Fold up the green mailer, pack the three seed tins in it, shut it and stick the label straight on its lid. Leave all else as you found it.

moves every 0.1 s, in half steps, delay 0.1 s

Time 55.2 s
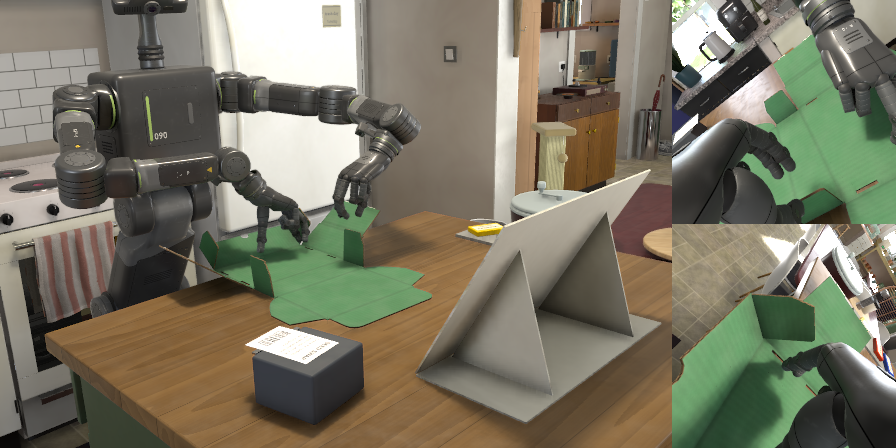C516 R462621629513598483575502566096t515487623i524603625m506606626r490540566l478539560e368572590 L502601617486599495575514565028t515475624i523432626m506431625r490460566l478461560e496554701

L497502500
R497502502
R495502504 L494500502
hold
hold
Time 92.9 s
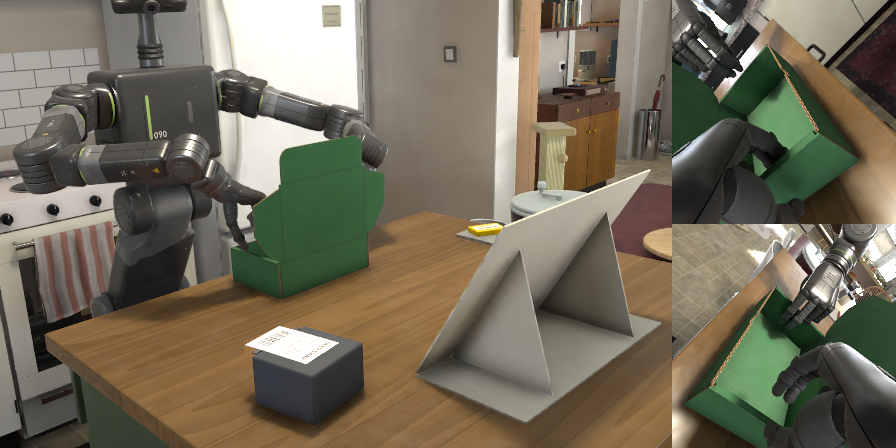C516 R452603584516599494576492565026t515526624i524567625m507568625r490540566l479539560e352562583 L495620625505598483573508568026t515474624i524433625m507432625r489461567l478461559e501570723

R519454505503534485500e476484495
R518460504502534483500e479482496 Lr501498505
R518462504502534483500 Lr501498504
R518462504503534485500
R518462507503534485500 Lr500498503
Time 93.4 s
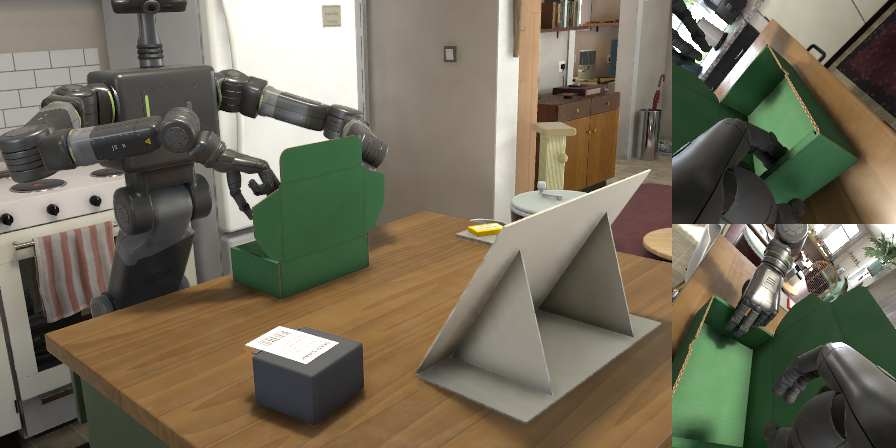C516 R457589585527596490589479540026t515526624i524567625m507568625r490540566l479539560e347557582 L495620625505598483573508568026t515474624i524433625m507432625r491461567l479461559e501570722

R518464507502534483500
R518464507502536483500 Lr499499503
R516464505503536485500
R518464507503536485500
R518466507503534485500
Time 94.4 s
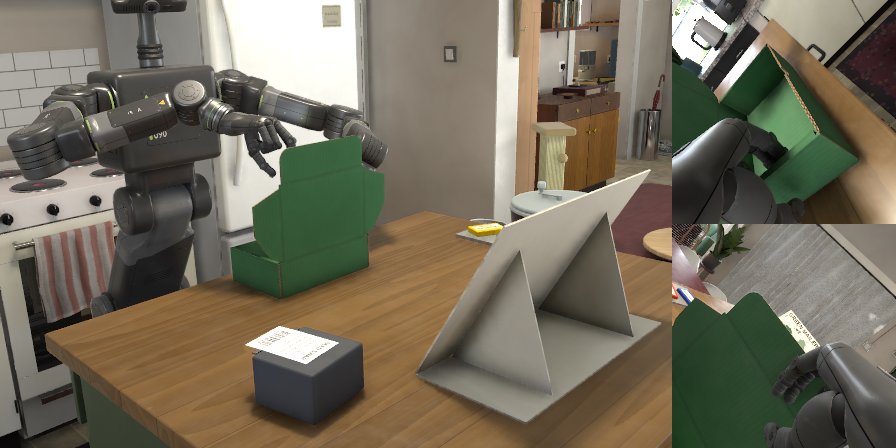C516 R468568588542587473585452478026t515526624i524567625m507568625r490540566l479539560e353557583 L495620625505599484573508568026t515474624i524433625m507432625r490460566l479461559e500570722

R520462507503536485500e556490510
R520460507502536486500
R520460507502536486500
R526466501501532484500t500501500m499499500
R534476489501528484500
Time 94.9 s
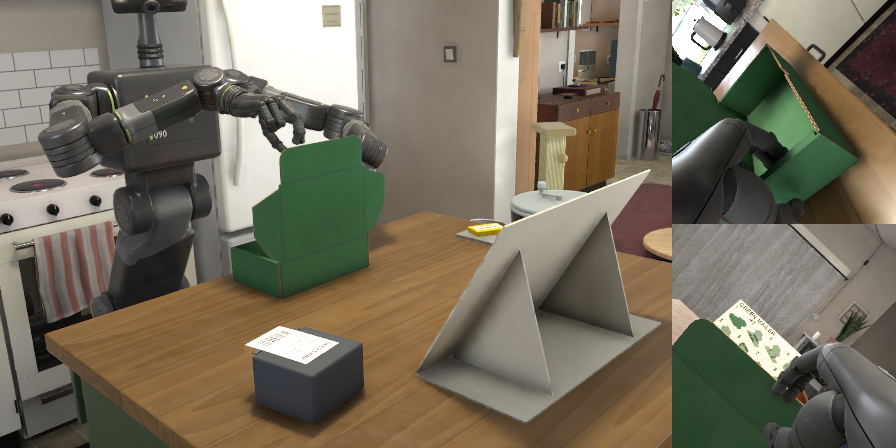C516 R474557589543582461566442452026t515526624i524567625m507568625r490540566l479539560e368556586 L495620625505599484573508568026t515474624i524433625m507432625r490460566l479461559e500570722

R539494473499520488500 Lr499500503
R541514461497510492500e527502512
R532532466494502495500t500504500i500496500m500496500e512506506
R511542484495500496500t501509498i499495499m500497499r500500499l500500499
R494542502495500494500t500502500i500498500m500499500r500500501l501500500 Lr500499503
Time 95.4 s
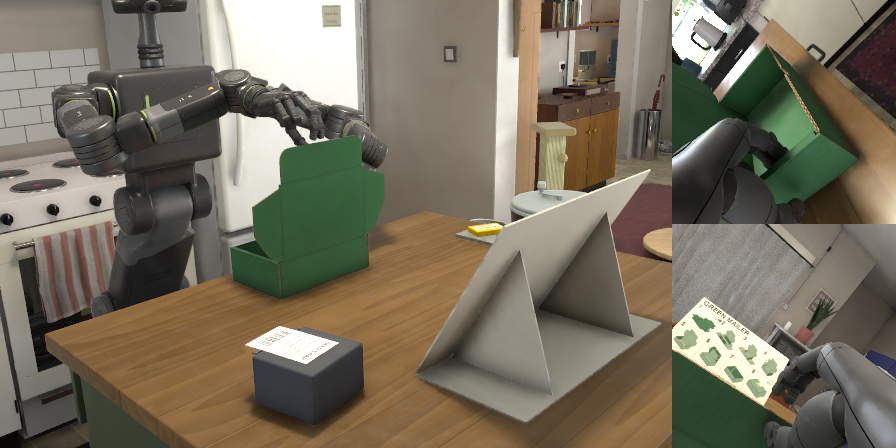C516 R484556582544577453553436444024t515527624i524567625m506566625r490540566l479539560e378556590 L495620625505599484573508568026t515474624i524433625m507432625r489460566l479461559e500570722

R489536508490500490500t500504500i500495500m500496500
R487528512483500485500t500501501m500497501r500500501
R484522515477500480500t500503500i500495500m500496500
R484522515475500477500t500498500i500499500m500496500
R487524512473500475500t501512496i498491497m500495498r500500498l500500499
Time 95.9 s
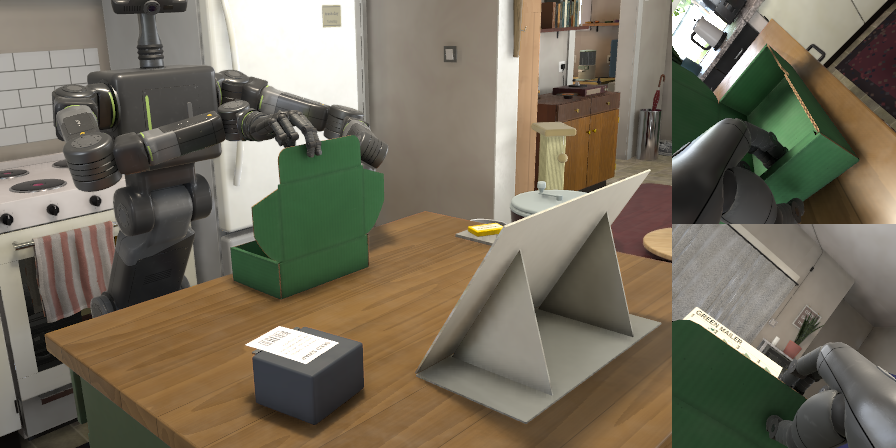C516 R482563584552565444544424453013t515533624i524563626m506561625r490540566l479539560e374565590 L495620625505599484573508568026t515474624i524433625m507432625r490460566l479461559e500570722

R492526509472500476500t503524490i497482494m500489495r500500497l500500497e486532505 Lr501500502
R492528506472500476500t504534484i496476490m499486492e489530506
R495530504473500478500t505531485i497476490r500500497l501500497e493530508
R496530501474500479500i497479492m499488493r500500497l501500497e497528510
R499524498478500481500t504526487i498487495m500487493
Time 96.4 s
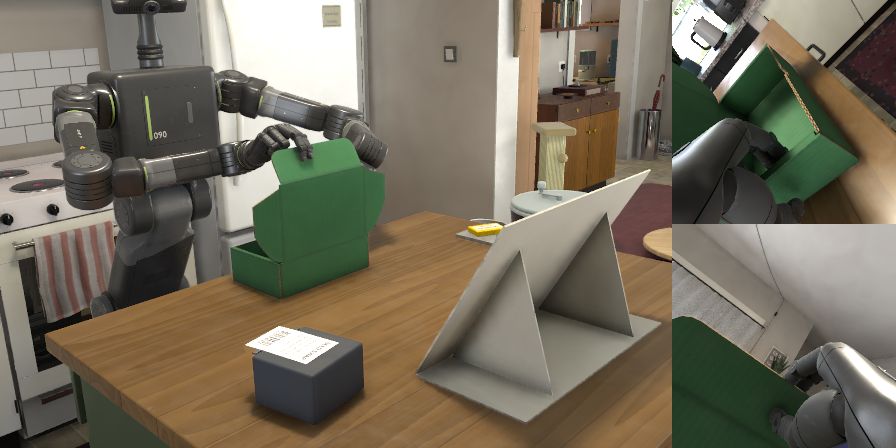C516 R480567586564536432525407474000t515541622i523556623m505555623r491540563l479539557e371575592 L495620625505599484573508568026t515474624i524433625m507432625r491460566l479461559e500570722

R500530500483500485500t503524488i497488496r500500497l500500498
R497536502490500490500t503520490i498489496m501489494r500500497l500500498 Lr499500503
R494540505t503514494i498490497m502493497l500500498
R492542506498500501500t501506497i498495498m501496498r500500499l500500499
R492544509t499499501i499499500m499499500r500500502l500500501
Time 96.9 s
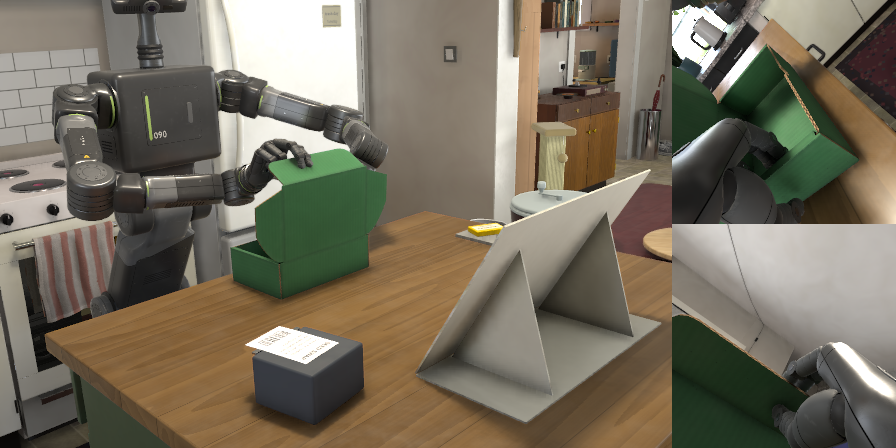C516 R479571587568519429513402486000t515544621i524556624m506557623r491540559l479539553e370581594 L495620625505599484573507568026t515474624i524433625m507432625r490460566l479461559e500570722

R492542509t499498500i500500499m498500500r500500502
R492538509i500500499m499500500
R492540506i500498499m499498499e498508504
R494540502t500499500i500498499m499498499e501506504
R496520501504500505500t500491501i500502499m499501498r500500501l500500501
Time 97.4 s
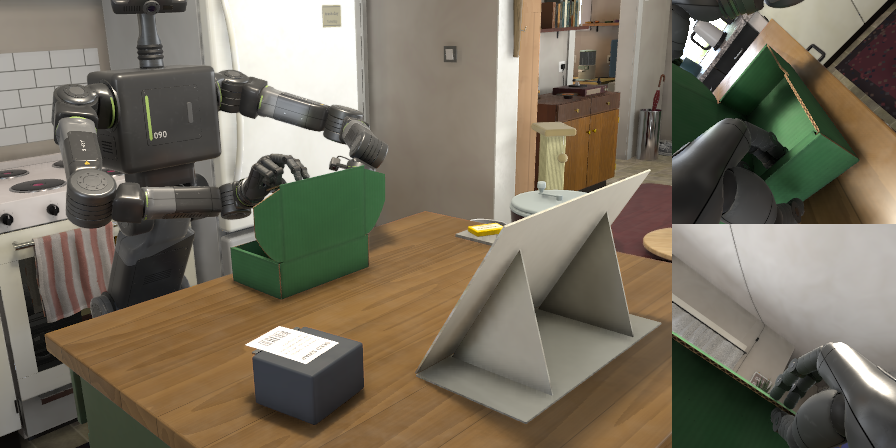C516 R476579590568518429513402487007t515541621i524562625m504563625r491539560l479539554e369585596 L495620625505599484573508568026t515474624i524433625m507432625r490460566l479461559e500570722

R492488503509502508500t500483502i499508499m501505498r500500502l500500503
R482462516513502510500t501480502i499509499m502506499l500500503
R467450533514500512500t501489502i499509500m502508500r499500502l500500503e485476481
R462458539511500512500t500497501i499505500m502505500r499500502e488478484
R465468534510500510500i500499501m502502501l500500502e493484490
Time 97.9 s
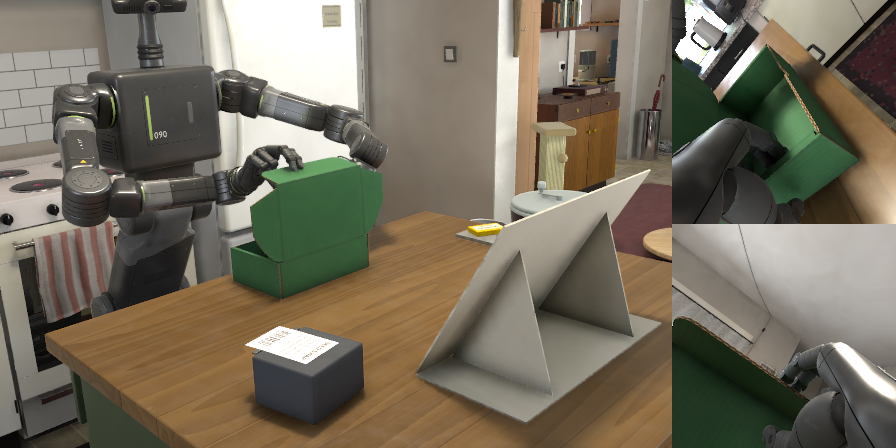C516 R473574594566528430519404480036t515522624i524573625m505572624r491539563l479539557e366582594 L495620625505599484573508568026t515474624i524433625m507432625r490460566l479461559e500570722

R462480519508500507500i500496501m501499501r500500502e483490491 L497496502
R447492500m500497501e461492485 L497464502r500499503
R428504484501500502500m500496500e431492479 L496426505501498502500
R410512478502498503500m500497500r500501501e407488477 L497402512501494502500r500500499
R408522475506494508500t500495500i500505500m500504500e393478478 L495416529503486500500t500506500i500494500m500494500r500500498
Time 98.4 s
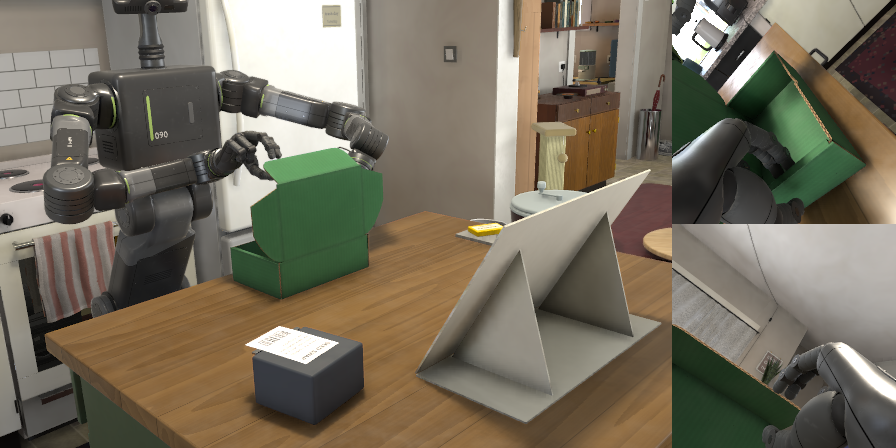C516 R460570597564536432525407475033t515523624i523571626m506572625r490539565l478539559e357580590 L495613625504599485573507568026t515474624i524433625m507432625r490460569l479461559e502566723

R413536471511488514500e382470484 L495448549505474504500t500512500i500488500m500489500
R420546468515484516500e376460492 L496478564506466505500t500516500i500483500m500484500
R423552465517484519500e374452500 L498490570506464505500t500518500i500482500m500482500r500500499
R426554466517484522500e380446511 L499494568506464505500t500519500i500482500m500482500
R426556466518482524500 L498496567506464505500t500518500i500482500m500482500
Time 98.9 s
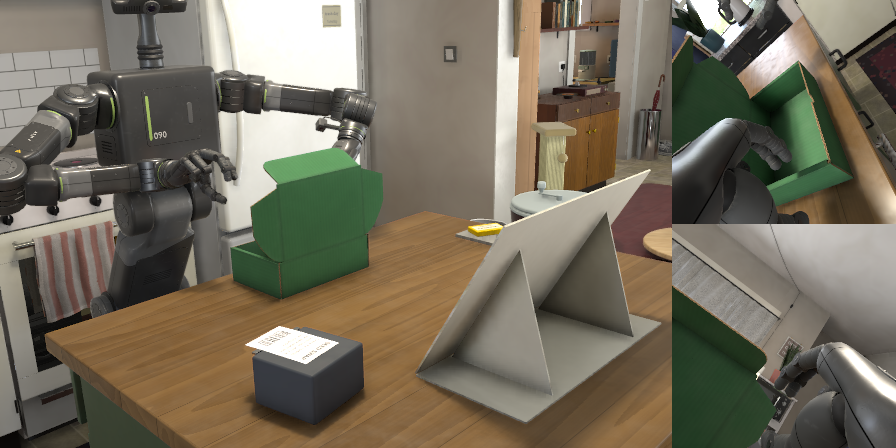C516 R437580589566550444540414469042t515518624i523575626m507576625r490540566l478539559e325572587 L494599638505599490554506584058t515489624i524416625m507417625r490460567l479461559e505559739

R428556464520482523500 L496496568506464505500t500513500i500488500
R429554466519482521500 L496496568506464505500
R437548470515484519500 L498496567506464505500
R450538478512488516500 L498496567506464505500
R470524487507492510500 L498496560505468504500
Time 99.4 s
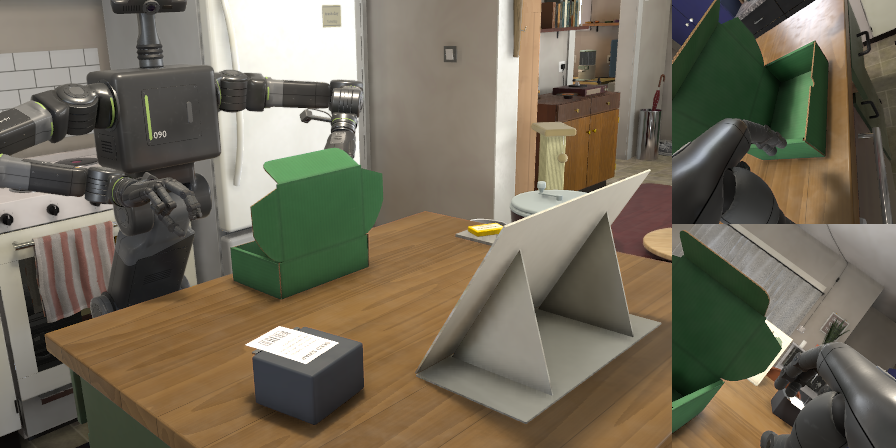C516 R418595580561571463561429464043t515518624i523576626m506576625r490540566l478539559e299559594 L493598657503600497523503597094t515508624i524399625m507399625r490460566l479461559e503554759

R488512494504496505500 L499498548505474504500
L500500530502484503500
R500502500
hold
hold
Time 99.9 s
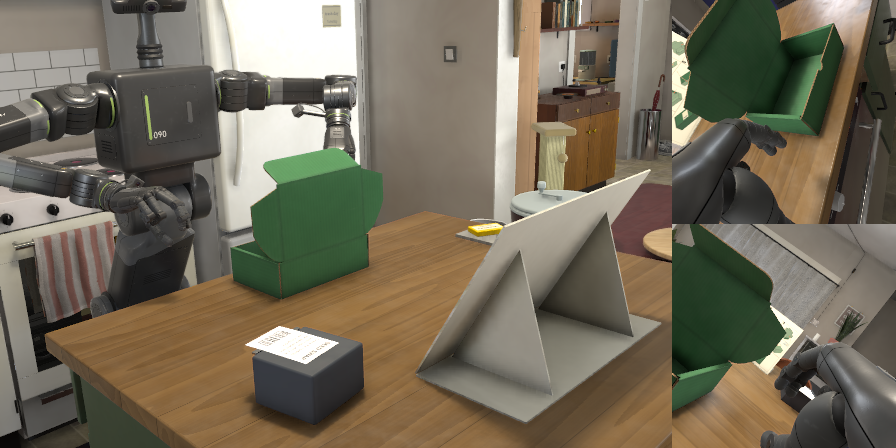C516 R414598579559575468565433464043t515518624i523576626m506576625r490540566l478539559e295556596 L493596667500600499503501600094t515508624i524399625m507399625r490460566l479461559e500552769

hold
hold
hold
L501502502
L502502503
hold
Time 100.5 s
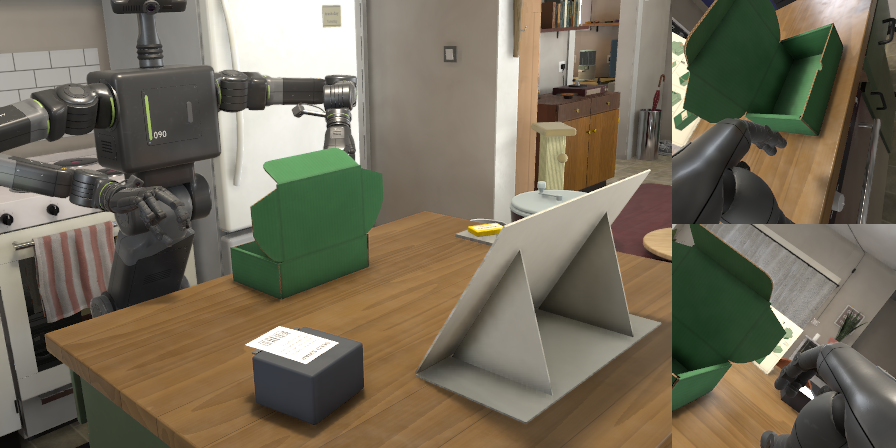C516 R414598579559575468565433464043t515518624i523576626m506576625r490540566l478539559e295556596 L493597667500600500504500600094t515508624i524399625m507399625r490460566l479461559e500552769

hold
hold
B499502497
B498507490
R501502502 B497514479
B496522468
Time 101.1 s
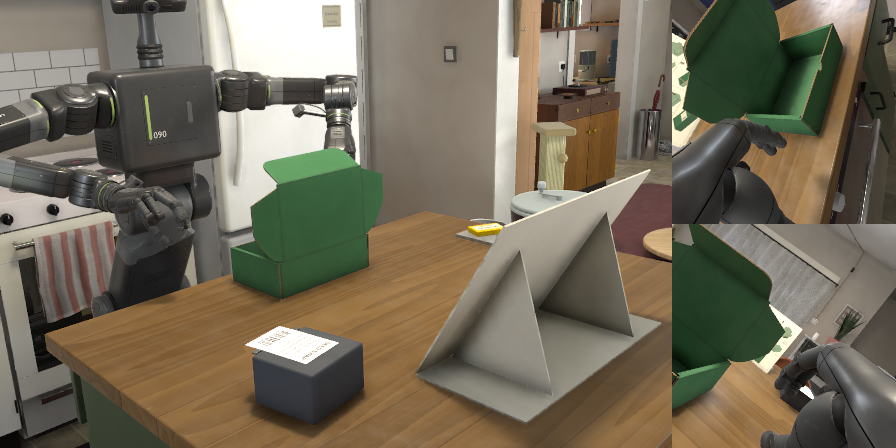C516 R413598579558575468565433463043t515518624i523576626m506576625r490540566l478539559e294556599 L493596667500600500505500600094t515508624i524399625m507399625r490460566l479461559e501552769

L505504506 B495530458
B494537450
B493543441
B492546435
B492551428
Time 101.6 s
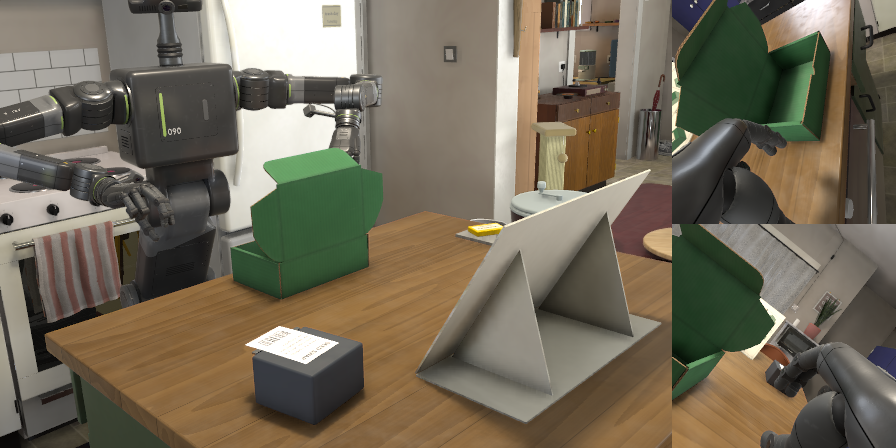C516 R404598589552574458558433453043t515518624i523576626m506576625r490540566l478539559e290556627 L497597662500600500522500598094t515508624i524399625m507399625r490460566l479461559e521552762

B493553425
B492556421
B492556421
B492555423
B493554425
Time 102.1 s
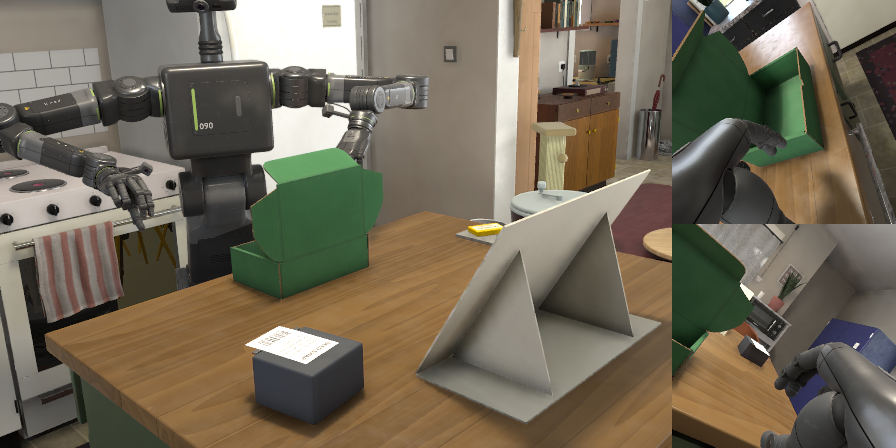C516 R390598609538574445542433439043t515518624i523576626m506576625r490540566l478539559e292556678 L501596653500600500548500587094t515508624i524399625m507399625r490460566l479461559e552552740

B493550429
B493547433
B493542441
B494537449
B495531457
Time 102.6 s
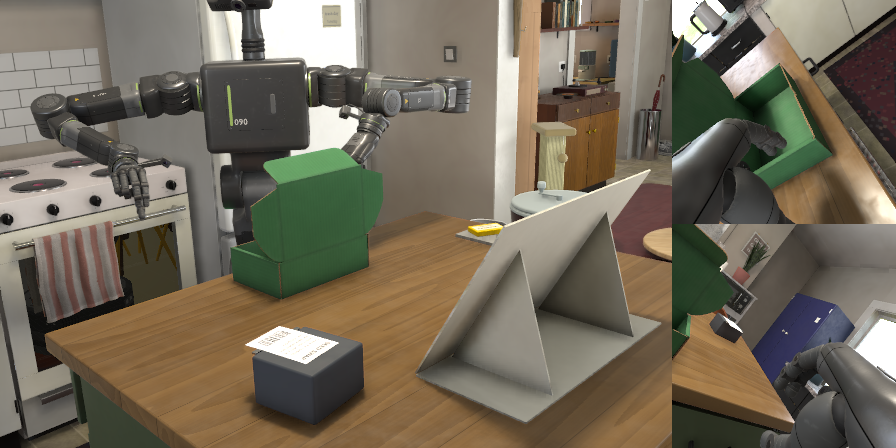C516 R385598630522575437525433430043t515518624i523576626m506576625r490540566l478539559e307556722 L502597643500600500570500572094t515508624i524399625m507399625r490460566l479461559e575552714

B496522468
B496515479
B498507489
hold
hold
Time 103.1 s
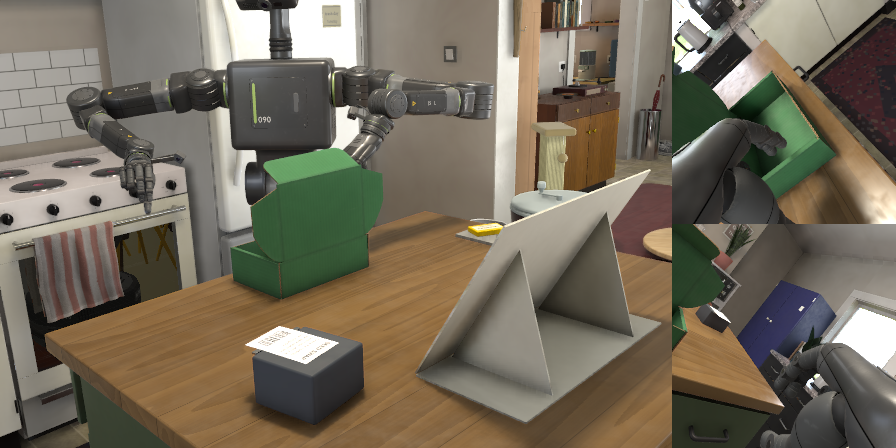C516 R384598639515575435517434427043t515518624i523576626m506576625r490540566l478539559e317556739 L502597639500600500577500564094t515508624i524399625m507399625r490460566l479461559e579553697

hold
hold
hold
hold
hold
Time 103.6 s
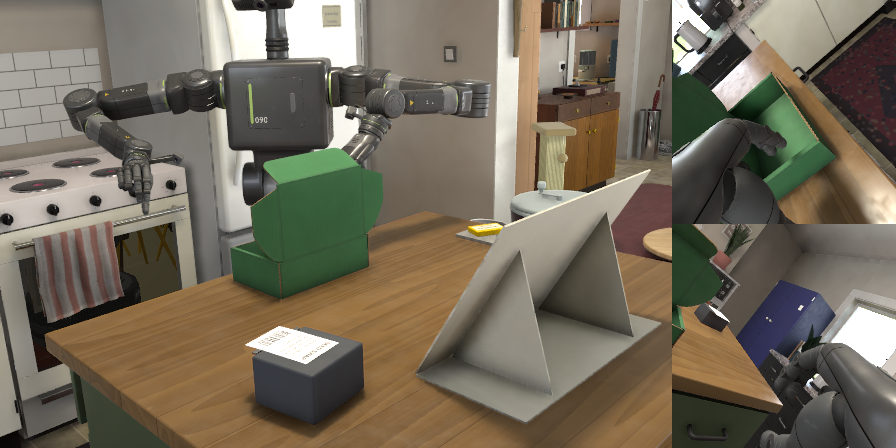C516 R384597639515575435517433427043t515518624i523576626m506576625r490540566l478539559e316556739 L502596640500600499577501564094t515508624i524399625m507399625r490460566l479461559e580553699

hold
hold
hold
R497502500506492505500 L505504504500488500500
R494502499513484510500 L513508508500476500500
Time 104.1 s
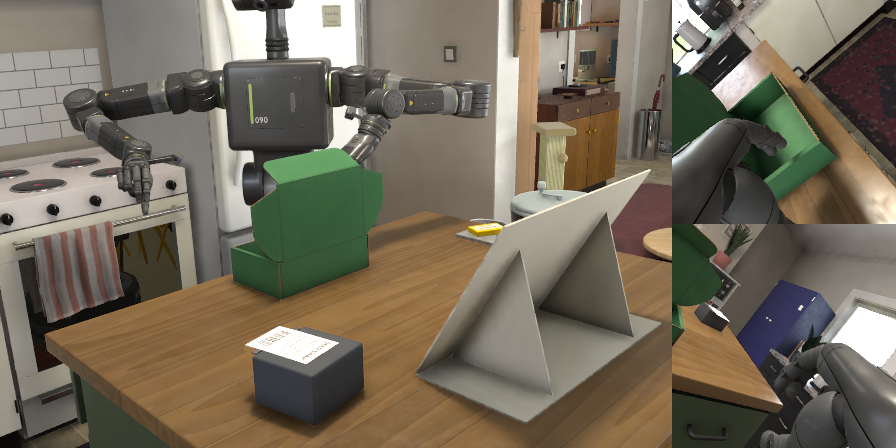C516 R383598639515575435517433427043t515518624i523576626m506576625r490540566l478539559e316556739 L502596639500600500577500564094t515508624i524399625m507399625r490460566l479461559e580553699

R493500498517480512500 L520510510500468500500
R494498499520476513500 L521510511502464499500
R497496500518476511500 L520510510502466499500
R496498498516478511500 L519508508500468500500
R498500497516480511500 L517508509500470500500
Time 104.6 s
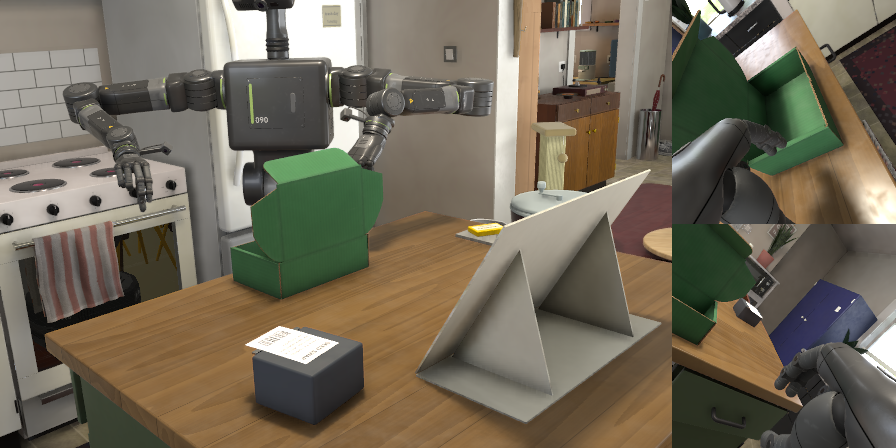C516 R383596640517585450537447424043t515518624i523576626m507576625r490540566l478539559e316551740 L507598643500600500556500583094t515508624i524399625m507399625r490460566l479461559e583552704

R495498496516482511500 L516508508500470500500
R493496498517482512500e502466489 L518510507502470499500e516488538
R492496499520478513500 L523510510502468499500
R493496498521474514500 L532512513500466500500
R497496500521472514500 L556516518500476500500
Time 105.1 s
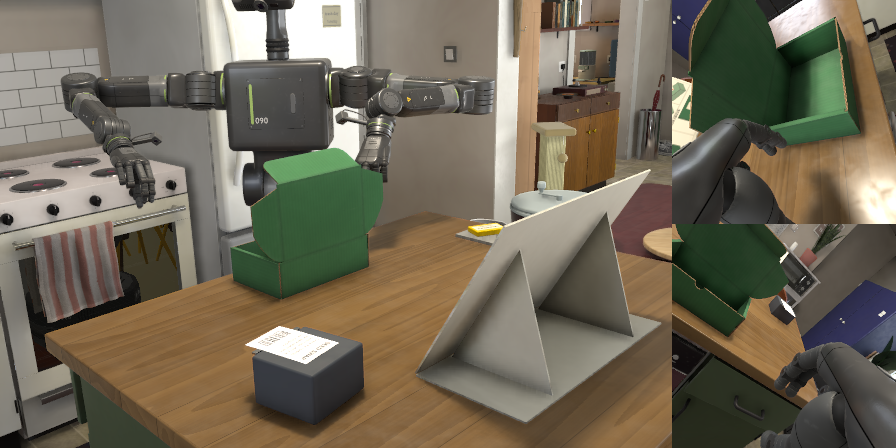C516 R382596640515593465555463425043t515518624i523576626m506576625r490540566l478539559e317543735 L513600646500600500530500595094t515508624i524399625m507399625r490460566l479461559e585551709

R499496498520474513500 L583522520502494499500
R499496498521474511500 L590524519502514499500
R499496498521474514500 L582520513500528500500
R498498497521474514500 L574518509500536500500
R496498495520476513500 L571516504500540500500
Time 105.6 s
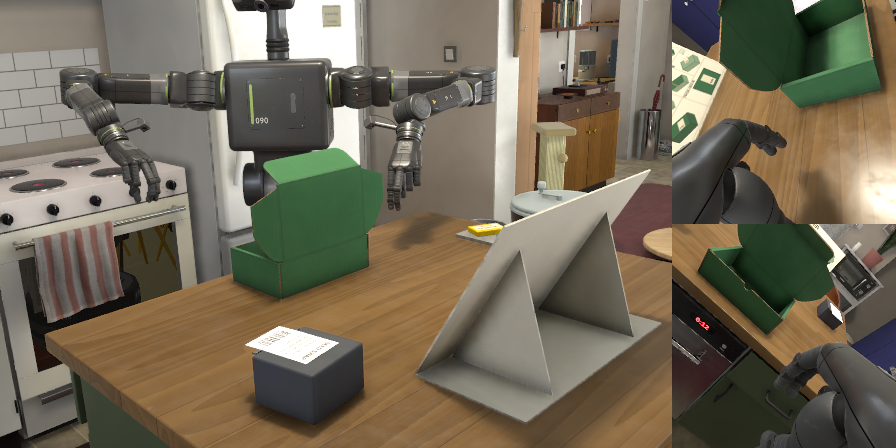C516 R383594642508599486576485437043t515518624i523576626m506576625r490540566l478539559e319539726 L534604651500600500530500595094t515508624i524399625m507399625r490460566l479461559e590546730

R495500496516480511500 L568516504500540500500
R495500496512484509500 L566516505499538498500
R498500497509490506500 L566516508499538498500
R498502497 L564514509500540500500
R496504495500500500500 L565514506502540499500
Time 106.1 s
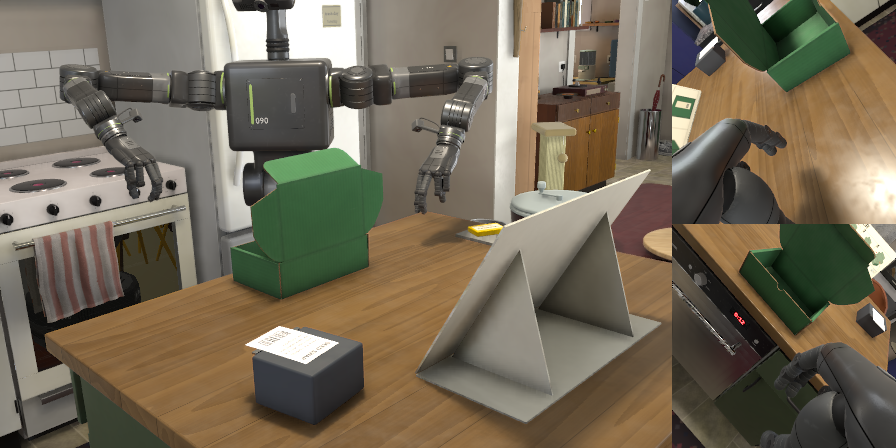C516 R383593643500600500586500449043t515518624i523576626m506576625r490540566l478539559e322537717 L553608653500600500561500579094t515508624i524399625m507399625r490460566l479461559e590542740

L564514504500540500500
L563516507500540500500
L565514506500540500500
L566516508500538500500
L568516506499538498500
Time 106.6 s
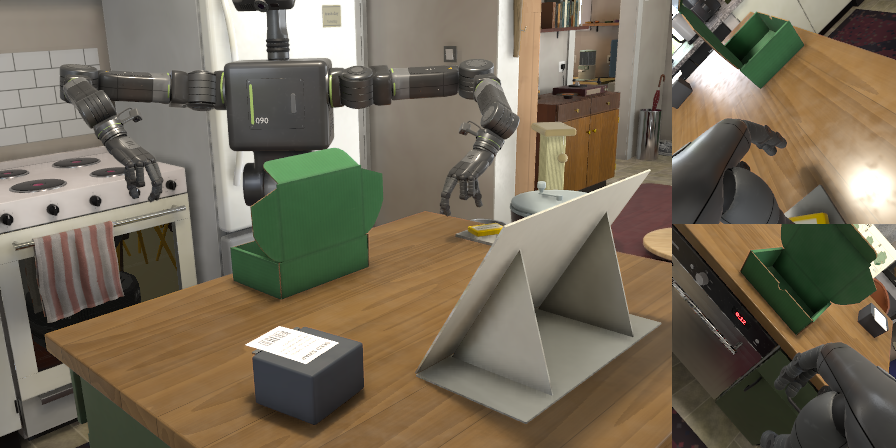C516 R383593642500600500586500449043t515518624i523576626m506576625r490540566l478539559e322537717 L572612656499600500585501552094t515508624i524399625m507399625r490460566l479461559e590544737

L559514505500534497500
L545510503502526499500
L524506502502514499500
L506504501
hold
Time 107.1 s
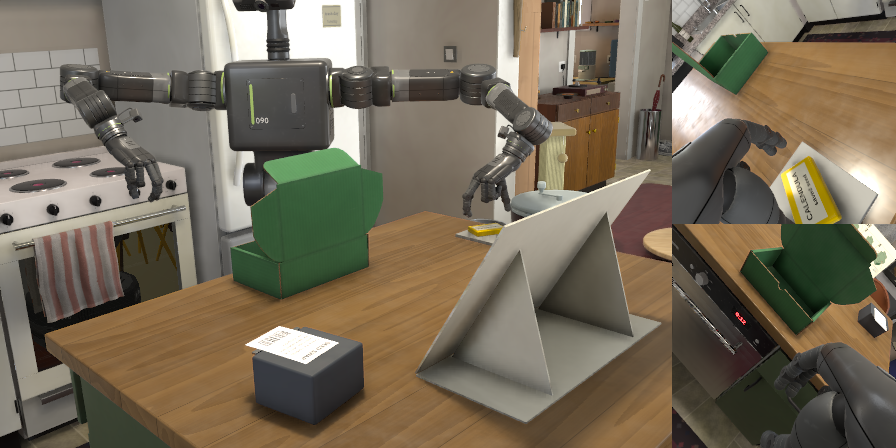C516 R383593642500600500586500449043t515518624i523576626m506576625r490540566l478539559e322537718 L586615658499600500596501529094t515508624i524399625m507399625r490460566l479461559e590546730

hold
hold
hold
L496502495
R494504492
L496502495
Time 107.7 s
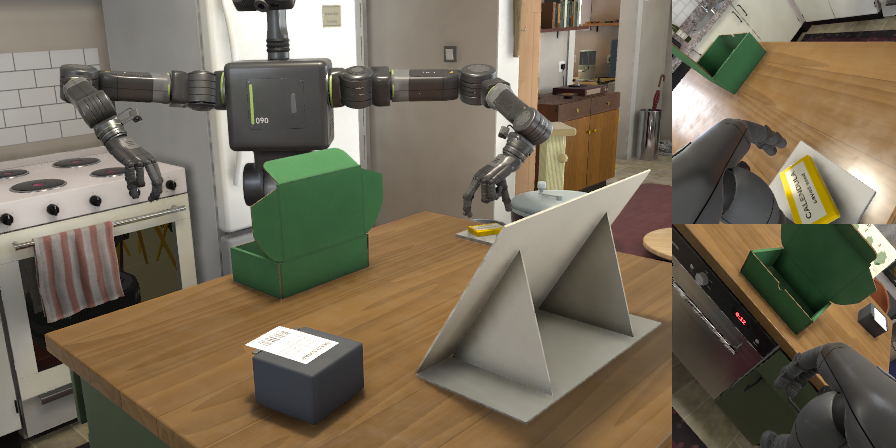C516 R383593642500600500586500449043t515518624i523576626m506576625r490540566l478539559e322537717 L586615658500600500596500529094t515508624i524399625m507399625r490460566l479461559e590546730

hold
hold
hold
L496520498
L496538498
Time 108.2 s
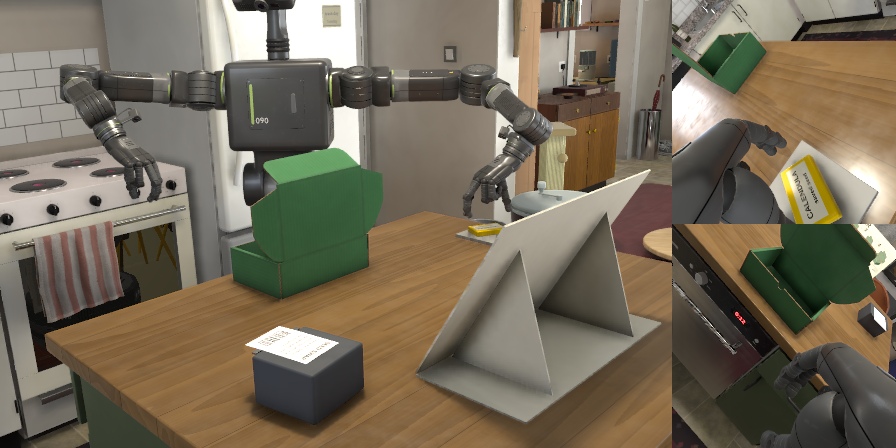C516 R382593642500600500586500449043t515518624i523576626m506576625r490540566l478539559e322537717 L586615657500600500596500529094t515508624i524399625m507399625r490460566l479461559e590546730

L496540498
L496532498
L497528500
L497524500
L498514497
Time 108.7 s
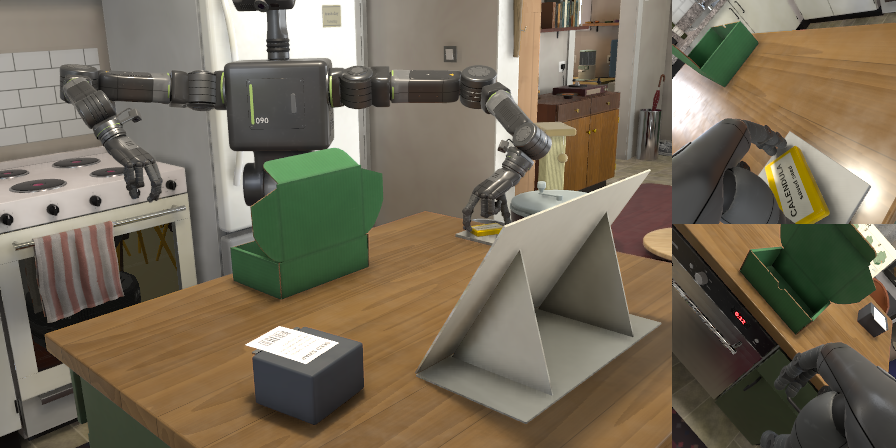C516 R382593642500600500586500449043t515518624i523576626m506576625r490540566l478539559e322537717 L586624658500600500596500528094t515508624i524399625m507399625r490460566l479461559e590548727

L498506497
hold
Lt500498500i500503500m500503500
Lt500492500i500509500m500508500
Lt500494501i500504501m500501500
Lt500490501i500504500m500505500r500500498l500500499
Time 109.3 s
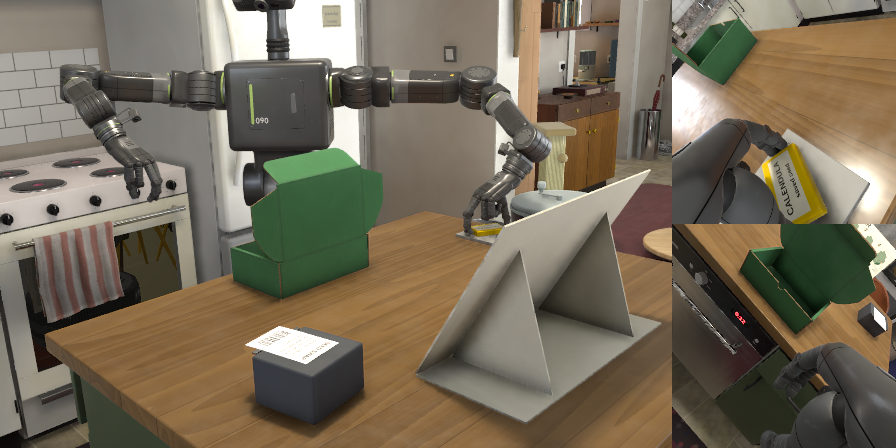C516 R382593642500600500586500449043t515518624i523576626m506576625r490540566l478539559e322537717 L586625657500600500596500529088t515505625i524403626m507402625r490460566l479461559e590548727

Lt501476501i499511501m499512500r500500497l500500497
Lt502462497i499519500m499520498r500500497
Lt502463496i499520500m499519498r500500497
Lt502463495i499520500m500519498r500500497l501499498
Ll501499498
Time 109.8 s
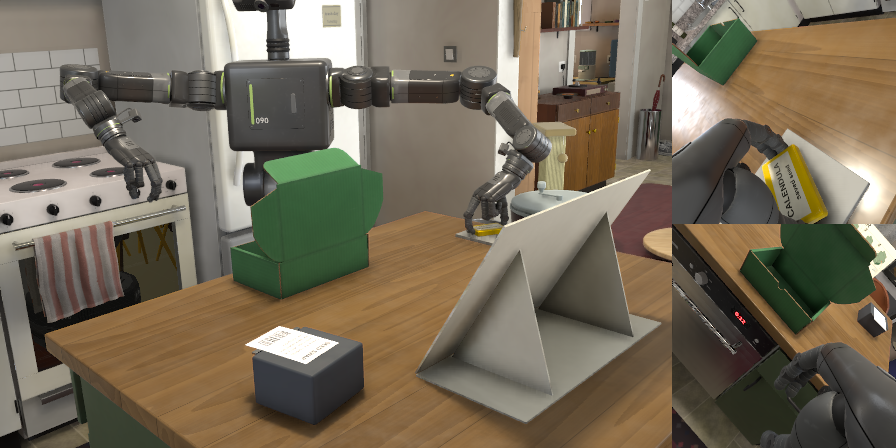C516 R382593642500600500586500449043t515518624i523576626m506576625r490540566l478539559e322537717 L586625657500600500596500529074t515496626i523407626m506407625r490460562l479460556e590548727

Lr500500497l501499498
Ll500500498
Lt501463495r500499497l500500498
hold
Lr500499498l500499498
hold
Lr500499498
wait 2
L494500499r499499499
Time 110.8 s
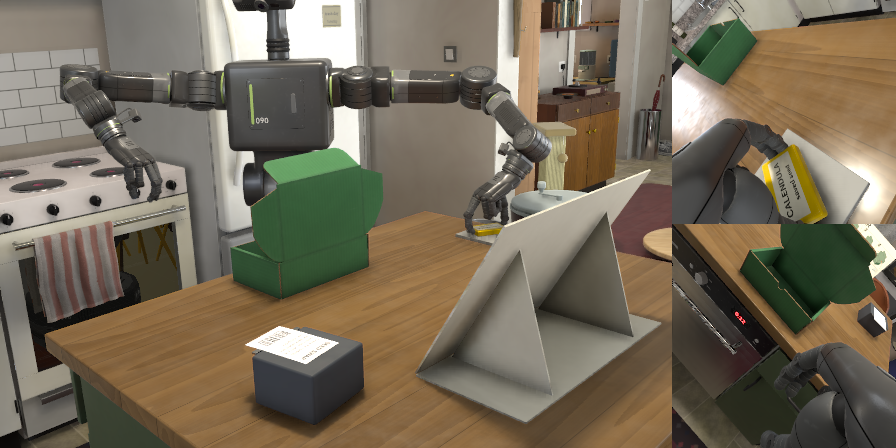C516 R382593642500600500586500449043t515518624i523576626m506576625r490540566l478539559e322537717 L586625657500600500596500529074t515496625i523407626m506407625r490458556l478459551e590548727

hold
hold
hold
L499466498
L493432498500498500500
L475416497500490500500
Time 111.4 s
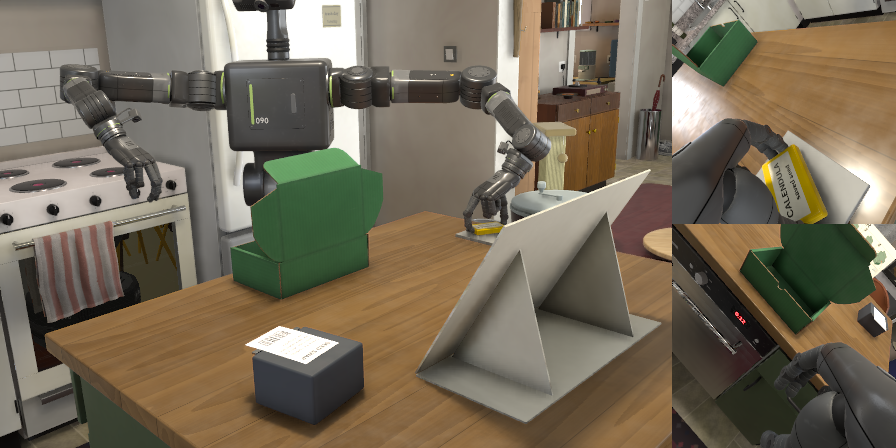C516 R382593642500600500586500449043t515518624i523576626m506576625r490540566l478539559e322537717 L586623657500600500596500528074t515496625i524407626m506407625r490458556l478459551e590548728

L452422494502480499500
L437448490502470499500
L428480487500464500500
R498504494 L425494487500462500500e501490544
L426496488500460500500e500494543
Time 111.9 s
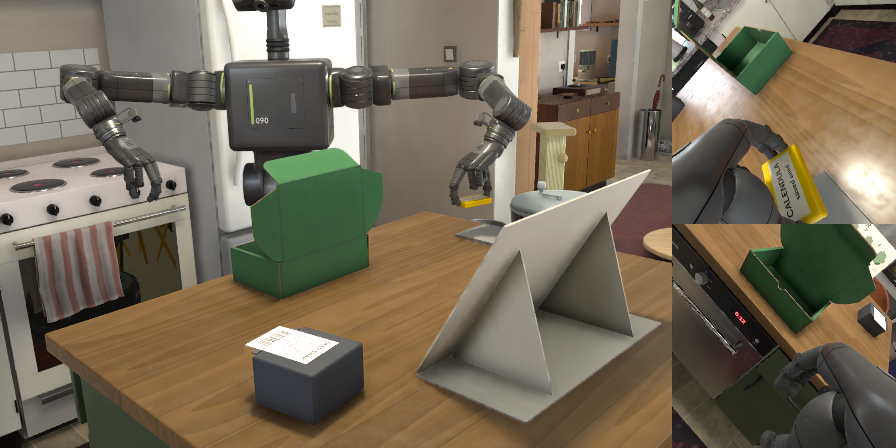C516 R382593642500600500586500449043t515518624i523576626m506576625r490540566l478539559e322537717 L574606656501600500588500548074t515496625i524407626m506407625r490458556l478459551e590543737

L427496490501460502500e498488534
L428496492501462502500e499486531
L427494490500462500500
L424494490500462500500
L424496490501460502500
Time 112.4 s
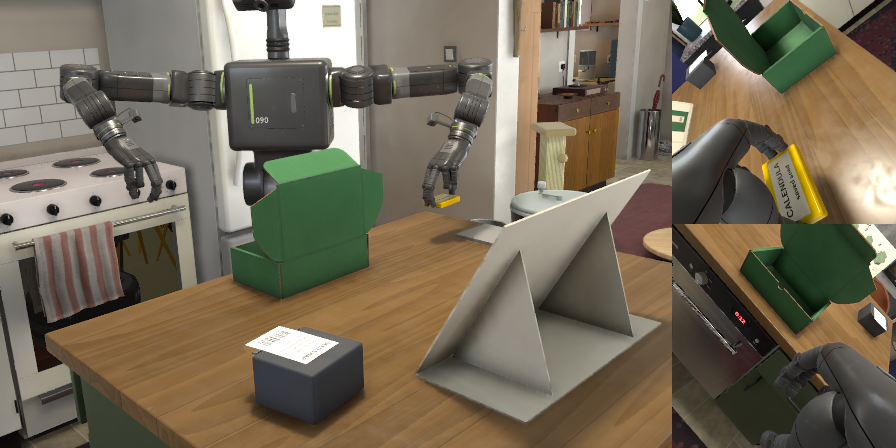C516 R382593642500600500586500449043t515518624i523576626m506576625r490540566l478539559e322537717 L555605654501600500566500576074t515496625i524407626m506407625r490458556l478459551e590542740

L426496488501462502500
L425496487500462500500
L425496487500460500500
L425496487500460500500
L422498484500462500500
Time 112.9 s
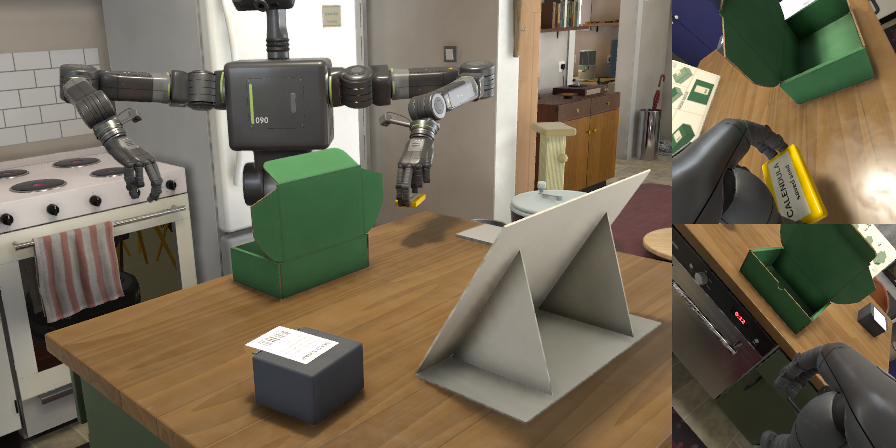C516 R382593642500600500586500449043t515518624i523576626m506576625r490540566l478539559e322536717 L536603651501600500535500594074t515496625i524407626m506407625r490458556l478459551e590544732

L424498473500462500500
L422498464501460502500
L421500452500460500500e465526404
L421502442500460500500e450522398
L422504434500462500500
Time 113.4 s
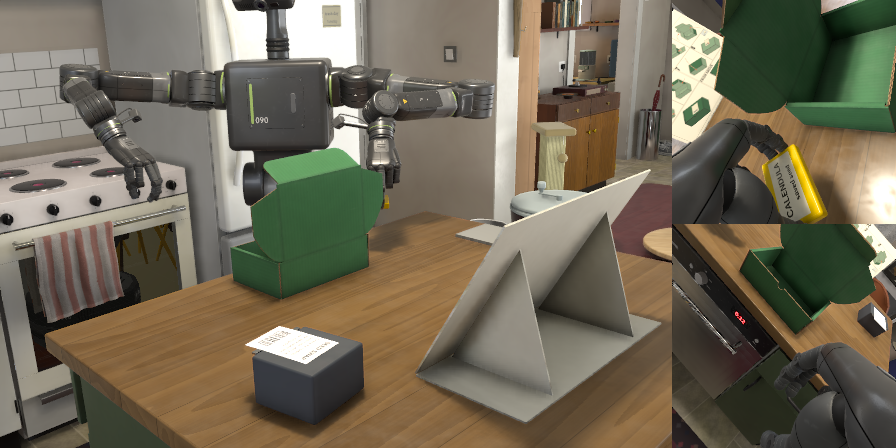C516 R383593642500600500586500449043t515518624i523576626m506576625r490540566l478539559e322536717 L516602644500600500499500600074t515496625i524407626m506407625r490458556l478459551e582554704

L420506428500462500500
L422506424500462500500
L424506420500462500500
L423506418499462498500e411506432
L423506418499462498500e404500440
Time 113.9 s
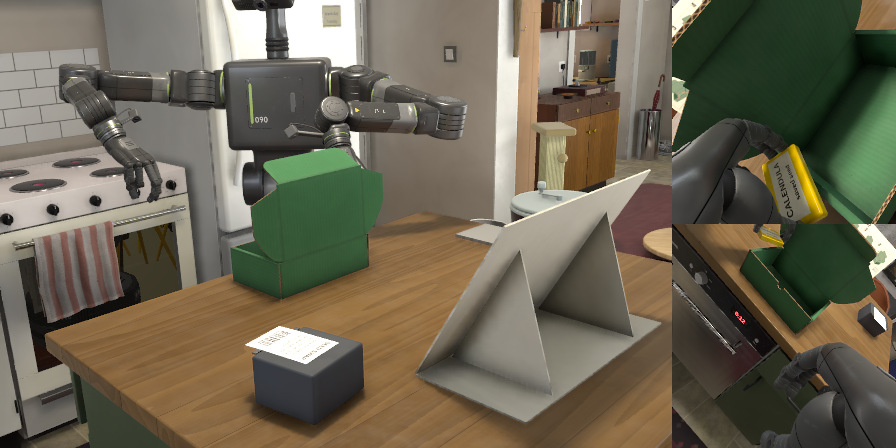C516 R382593642500600500586500449043t515518624i523576626m506576625r490540566l478539559e322536717 L496602624500600501464499593074t515496625i524407626m506407625r490458556l478459551e557562674

L423506418500462500500e401498449
L427506420500464500500
L436506433500472500500
L453504448497478500500
L475504471497488500500
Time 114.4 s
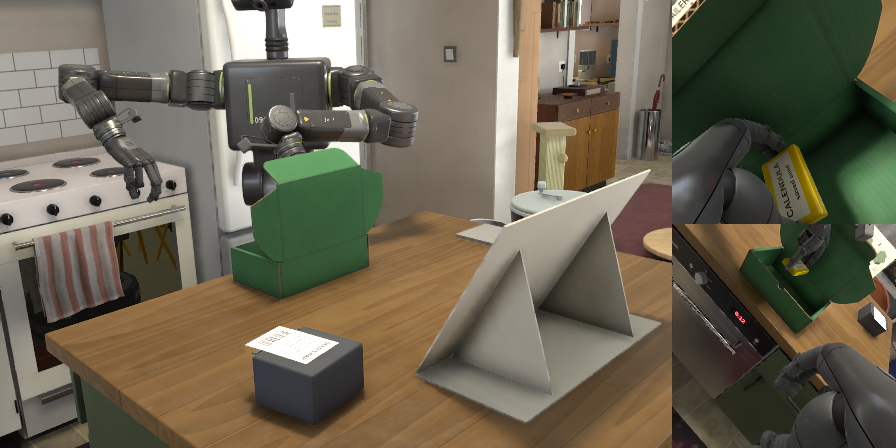C516 R382593642500600500586500449043t515518624i523576626m506576625r490540566l478539559e322536717 L476603604500600501436499577074t515496625i524407626m506407625r490458556l478459551e526562660

hold
hold
hold
L497530492
L496556491501500502500
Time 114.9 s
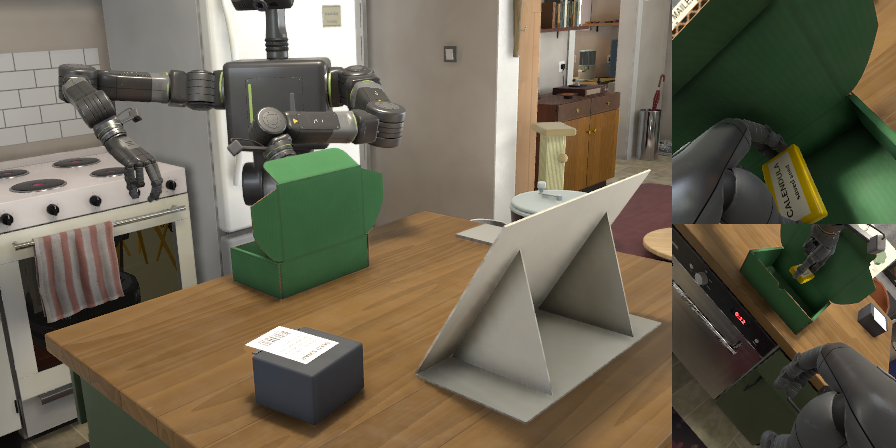C516 R383593642500600500586500449043t515518624i523576626m506576625r490540566l478539559e322536717 L474603601500600500432500573074t515496625i524407626m506407625r490458556l478459551e521562659

L497576492
L498578494e517530509
L498566497e519522508
L496550498
L498540497
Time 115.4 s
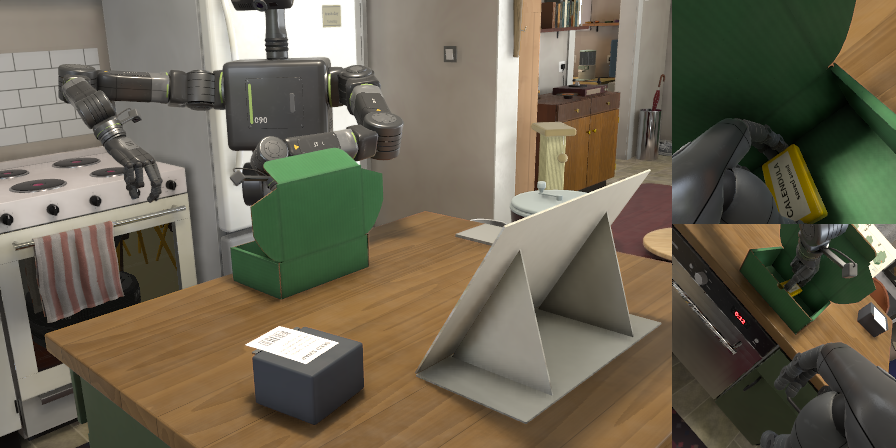C516 R382593642500600500586500449043t515518624i523576626m506576625r490540566l478539559e322536717 L474620600500600501432499573074t515496625i524407626m506407625r490458556l478459551e520569660

L498532497t502472498i499515501m500514499
L496520495t500490500i500505500m500505500
Lt500501500i500499500m500499500
Lt500501500i500499500
Lt500501500i500498500m500498500
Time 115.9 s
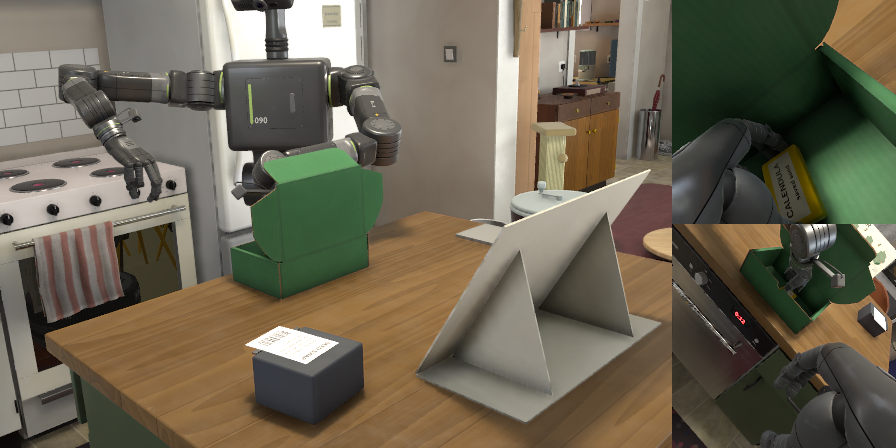C516 R382593642500600500586500449043t515518624i523576626m506576625r490540566l478539559e322536717 L474626600499600500432499573077t514498625i524406626m507406625r490458556l478459551e519572661

Lt500501500i500498500m500498500
Lt500502500i500497500m500497500
hold
Lt500503500m500497500r500502502l500501502
Lt500504500i500499500r500502506l500501503
Li500499500m500498500r500500505
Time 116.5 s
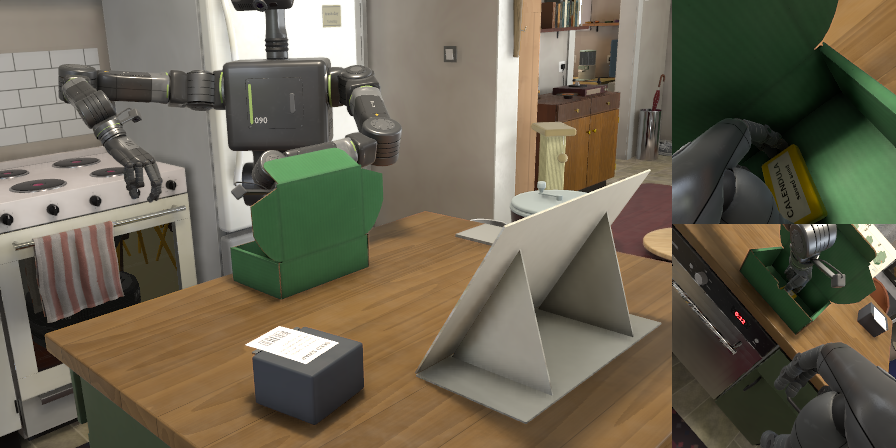C516 R382593642500600500586500449043t515518624i523576626m506576625r490540566l478539559e322536717 L474626600499600500432499573085t514502625i524402626m507402625r490459557l478459552e519572661

Lt501503500i500499500r500500503l501501505
Li500499500r500500502
Lr500500502l501501504
Lr500500502
L498498497r500500502l500500502
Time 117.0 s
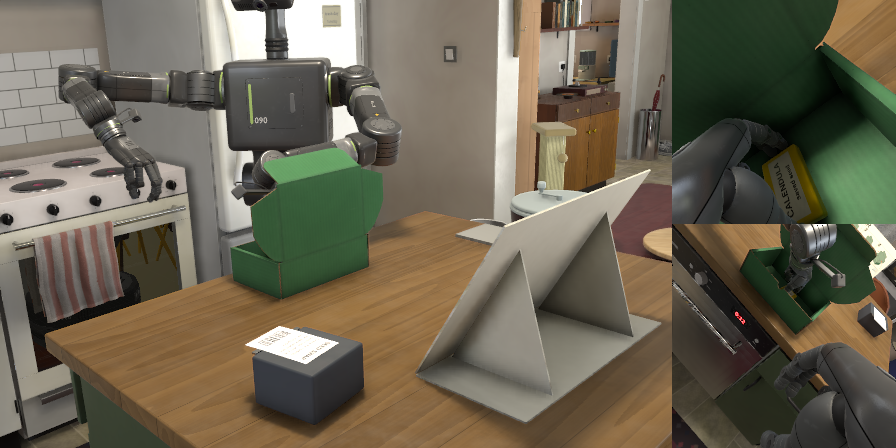C516 R382593642500600500586500449043t515518624i523576626m506576625r490540566l478539559e322536717 L474626600499600500432499573090t515506625i524400626m507400625r490459563l479461558e519572661

L498468497r500500502
L498434497r500500502
L496408498e531450491
L504402505502502499500t500502499i500498500m500498500r500501501
L526426528502514499500
